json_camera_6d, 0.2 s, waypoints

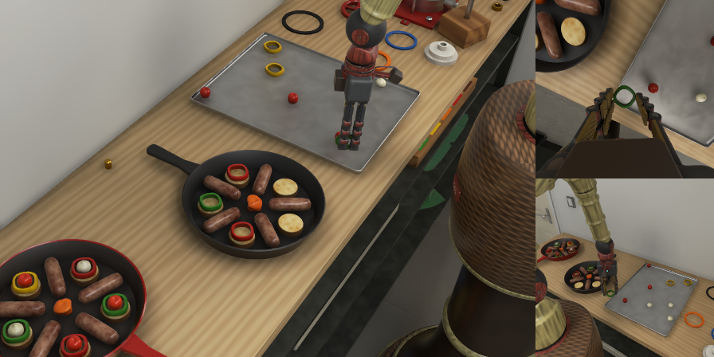R 179 -100 1784, -6 73 68, -1 -68 73, 45. Base. Camera 1226, 7 -73 -68
{"arm": {"position": [0.179, -0.100, 1.784], "rotation": [-0.998, -0.038, -0.054, -0.013, -0.685, 0.729], "gripper": 0.045}, "base": [0.000, 0.000, 0.000]}

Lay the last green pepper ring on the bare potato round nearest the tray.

{"arm": {"position": [0.159, -0.094, 1.769], "rotation": [-0.947, 0.175, -0.271, -0.317, -0.665, 0.677], "gripper": 0.042}, "base": [0.000, 0.000, 0.000]}
